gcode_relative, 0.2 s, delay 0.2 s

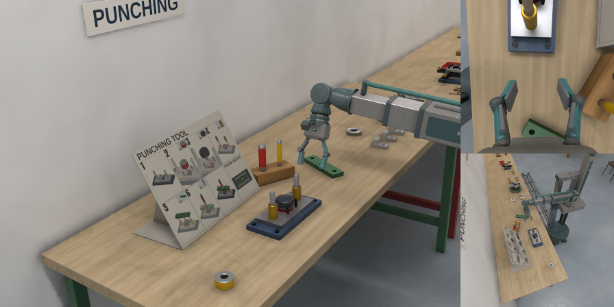R 178 -623 957, 39 2 -92, 7 -100 0, 68. Base. Camera 1608 158 1686, -73 -57 -39, -60 80 -6

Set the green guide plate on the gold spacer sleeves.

G91 G1 X-32.1 Y-8.4 Z-7.2 A-1.3 B3.9 C11.3 S67.6
